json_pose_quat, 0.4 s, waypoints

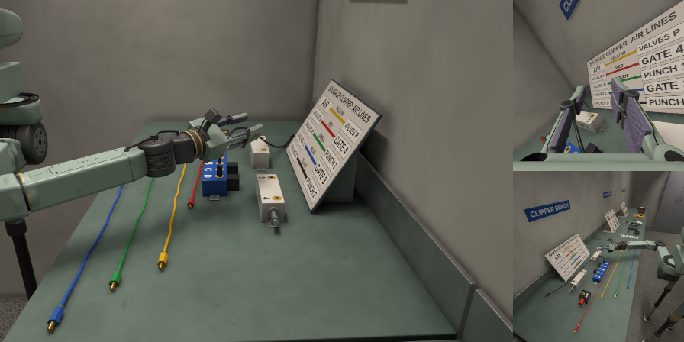R 776 -39 178, 77 64 7, 58 -64 -51, 40. Base. Camera 720 -985 452, 8 92 -38, 100 -8 2
{"arm": {"position": [0.776, -0.039, 0.178], "rotation": [0.421, -0.681, -0.054, -0.597], "gripper": 0.040}, "base": [0.000, 0.000, 0.000]}

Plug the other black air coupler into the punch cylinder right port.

{"arm": {"position": [0.829, -0.005, 0.202], "rotation": [0.460, -0.679, 0.178, -0.544]}}
